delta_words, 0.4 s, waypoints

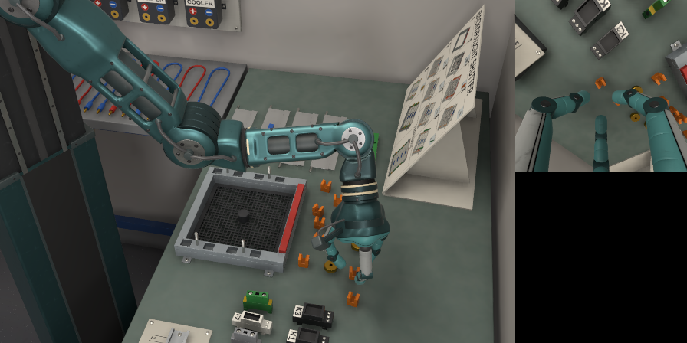R 141 916 788, 0 100 0, -13 0 99, 37, tips 0 -26 152, 23 13 153, -23 13 152. Base. Camera 1022, -2 66 75, 100 4 0

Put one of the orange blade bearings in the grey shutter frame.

R left 2 down 8 tipaway 0 close 2t500502500i499499499m500500500
